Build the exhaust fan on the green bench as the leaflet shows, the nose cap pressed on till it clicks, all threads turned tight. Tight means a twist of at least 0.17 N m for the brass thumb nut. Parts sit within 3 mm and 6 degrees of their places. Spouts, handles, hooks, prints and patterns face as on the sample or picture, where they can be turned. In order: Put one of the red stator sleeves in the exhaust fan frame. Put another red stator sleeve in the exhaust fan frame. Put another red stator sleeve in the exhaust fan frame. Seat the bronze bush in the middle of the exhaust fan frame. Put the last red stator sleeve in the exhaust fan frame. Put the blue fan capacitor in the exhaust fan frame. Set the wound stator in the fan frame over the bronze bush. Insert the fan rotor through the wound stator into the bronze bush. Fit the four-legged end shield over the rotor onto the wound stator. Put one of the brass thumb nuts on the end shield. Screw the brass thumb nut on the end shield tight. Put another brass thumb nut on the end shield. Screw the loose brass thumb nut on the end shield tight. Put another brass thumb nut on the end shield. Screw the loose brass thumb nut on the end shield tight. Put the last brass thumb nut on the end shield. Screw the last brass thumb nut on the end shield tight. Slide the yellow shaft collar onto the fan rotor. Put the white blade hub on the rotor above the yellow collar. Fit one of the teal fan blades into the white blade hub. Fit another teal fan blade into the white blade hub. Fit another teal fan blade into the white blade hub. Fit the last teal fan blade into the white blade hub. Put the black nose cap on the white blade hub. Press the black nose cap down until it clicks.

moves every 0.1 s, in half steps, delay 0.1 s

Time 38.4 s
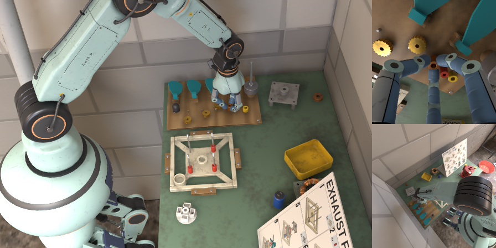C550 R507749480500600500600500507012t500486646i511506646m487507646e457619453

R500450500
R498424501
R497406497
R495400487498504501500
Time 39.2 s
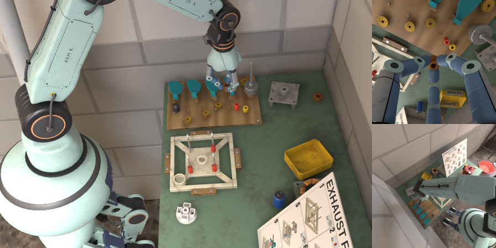C550 R503720470500600500600500497012t500486646i511506646m488507646e439601441

R453496400498534501500i484492490
R453504400498536501500
R455512401498536501500
R456526403498534501500
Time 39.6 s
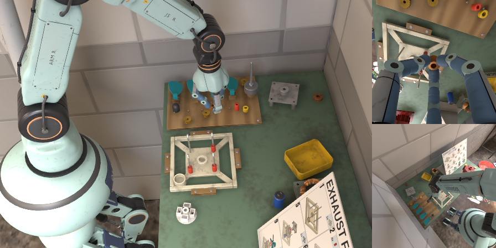C550 R493719448500600500596500472012t500486646i511506646m487507646e431595433

R460540413498530501500
R471562436498522501500
R483580462498514501500
R493576483
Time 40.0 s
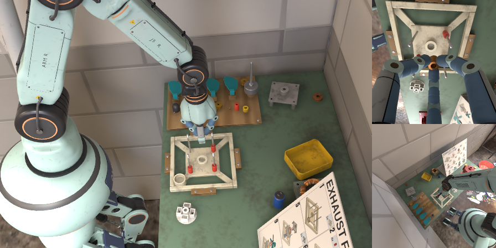C550 R485730432500600500588500453012t500486646i511506646m487507646e436597429

R498556494500502500500
R498528501i484493491m515491491
R498508501
hold
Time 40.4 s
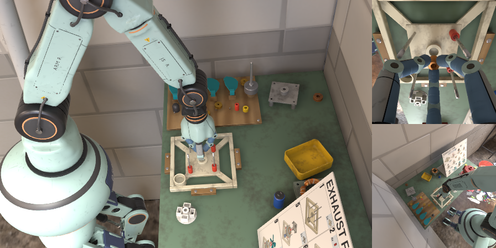C550 R484740431500600500587500451012t500486646i511507646m487507646e442601429

hold
R502510499509500501500t500514493i482491489m518490489
R501522497518498502500t500519489i476487483m524487483
R502528495520498501500
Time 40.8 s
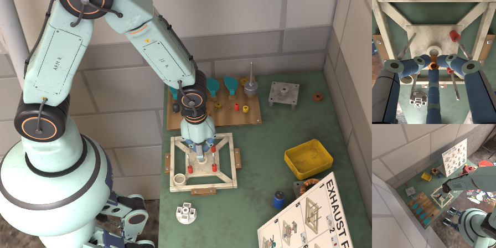C550 R484742431499600504587503452012t500486646i511507646m487507646e445602428

R503524497519500499500t500519489i475487482m525486482
R501516497514500499500
R501508497
R500504496503500501500
